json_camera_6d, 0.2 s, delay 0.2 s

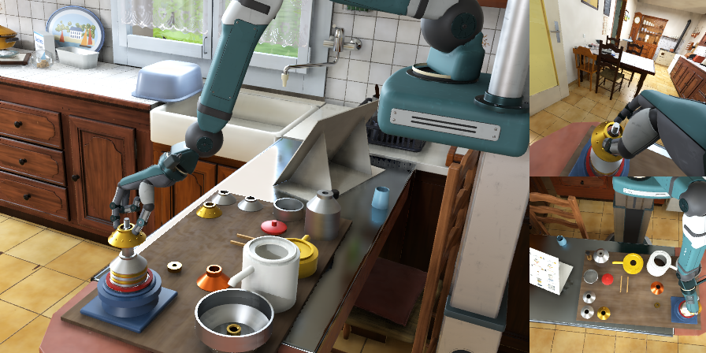R -278 99 1125, -24 97 -5, -91 -21 37, 18, tips 15 24 124, 15 69 125, 6 45 64. Camera 750, 6 -92 -39
{"arm": {"position": [-0.278, 0.099, 1.125], "rotation": [-0.345, -0.132, -0.929, -0.907, -0.208, 0.366], "gripper": 0.018, "thumb": [0.015, 0.024, 0.124], "index": [0.015, 0.069, 0.125], "middle": [0.006, 0.045, 0.064]}}

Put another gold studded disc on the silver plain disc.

{"arm": {"position": [-0.280, 0.144, 1.146], "rotation": [-0.346, -0.132, -0.929, -0.906, -0.211, 0.367], "gripper": 0.003, "thumb": [0.016, 0.032, 0.122], "index": [0.016, 0.060, 0.123], "middle": [0.006, 0.045, 0.064]}}
